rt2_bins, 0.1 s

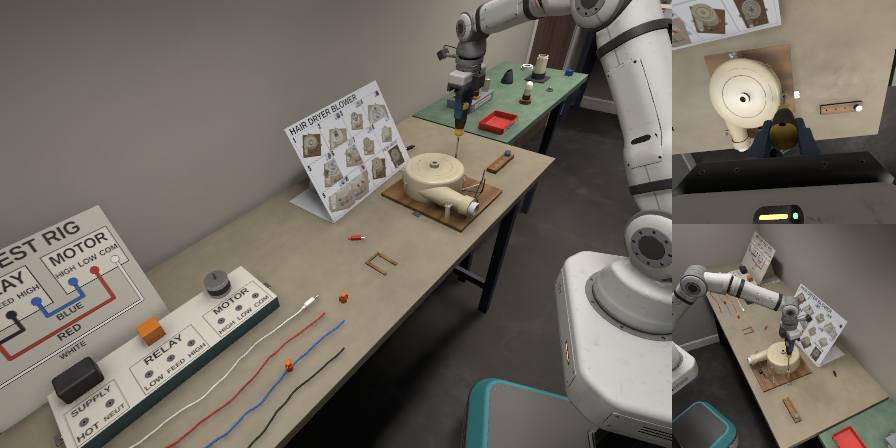R 433 -491 235, 0 0 -100, -45 -89 0, 31. Base. Camera 395 580 701, 31 -70 -64, -94 -33 -8

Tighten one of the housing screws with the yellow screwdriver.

0 128 128 128 128 128 165 205 128 128 128
